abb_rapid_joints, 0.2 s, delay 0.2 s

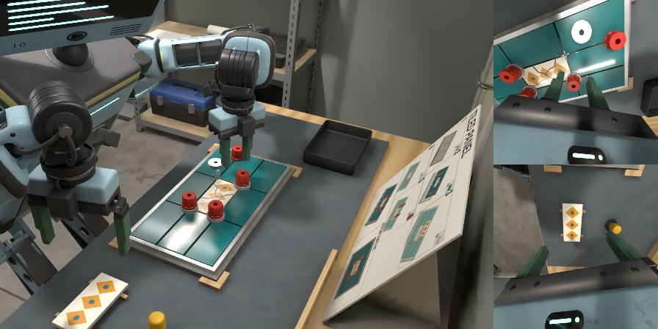R joints 146 62 -84 110 110 -110 126, 441 -325 167, 1 0 -100, 96 27 1, 110. L joints 133 26 -81 100 -78 101 -134, 485 86 95, 0 0 -100, 50 87 0, 43. Torso joints 326. Base. Camera 873 -708 666, -34 76 -55, 90 44 4
T_ROB_R: MoveAbsJ [146.4,61.9,-84.3,109.6,110.4,-110.5,126.1], vmax, fine, tool0;
T_ROB_R: g_MoveTo 110.0;
T_ROB_L: MoveAbsJ [132.5,25.6,-81.3,99.7,-78.4,101.3,-133.9], vmax, fine, tool0;
T_ROB_L: g_MoveTo 42.5;
Set_torso [326.1];
Set_base [0.0,0.0,0.0];

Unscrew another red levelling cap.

T_ROB_R: MoveAbsJ [146.4,61.9,-84.3,109.5,110.5,-110.5,126.2], vmax, fine, tool0;
T_ROB_L: MoveAbsJ [131.1,22.5,-80.3,93.6,-81.0,102.4,-163.6], vmax, fine, tool0;
